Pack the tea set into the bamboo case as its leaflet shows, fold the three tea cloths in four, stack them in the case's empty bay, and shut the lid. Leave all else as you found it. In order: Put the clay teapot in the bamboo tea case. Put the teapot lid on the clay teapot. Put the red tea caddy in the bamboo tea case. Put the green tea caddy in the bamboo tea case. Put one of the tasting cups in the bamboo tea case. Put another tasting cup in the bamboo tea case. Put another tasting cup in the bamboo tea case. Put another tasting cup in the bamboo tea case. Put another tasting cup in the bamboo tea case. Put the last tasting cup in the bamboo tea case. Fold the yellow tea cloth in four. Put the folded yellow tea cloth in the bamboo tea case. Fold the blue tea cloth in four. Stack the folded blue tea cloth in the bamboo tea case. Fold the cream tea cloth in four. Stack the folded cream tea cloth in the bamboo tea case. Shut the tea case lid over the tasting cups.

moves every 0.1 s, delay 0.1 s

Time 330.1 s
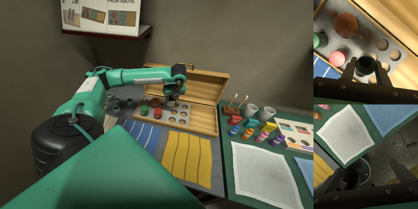C546 R633582265500600500574500433110e646541174 L523624383495597523598500521042e433581371 E543546

L541513516500505499500
L540513516500505499500
L536514515501505500500
L526517511501503500500
L515520506
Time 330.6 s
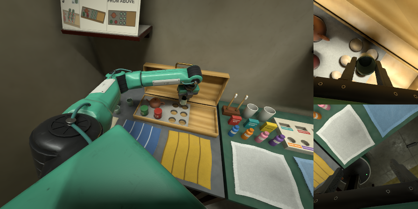C546 R633582265500600500574500433110e646541174 L544630391497597524599500512042e453586373 E543546

L506519503500501499500
L502515501
L500508501
hold
hold
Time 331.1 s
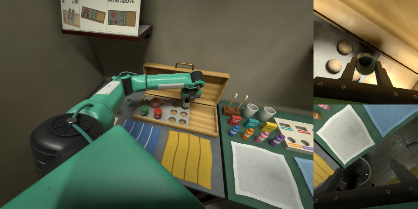C546 R632582265500600500574500433110e646541174 L548638394498597524599500510042e457589372 E543546

L499500499
hold
hold
L499500499
L498500499
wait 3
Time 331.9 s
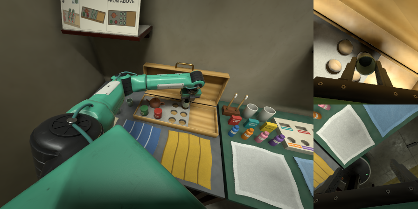C546 R633582265500600500574500433110e646541174 L548638393498597524599500510042e457589372 E543546

L499502499
L499504498
L499507498
L499509498
L499512498
L499513499
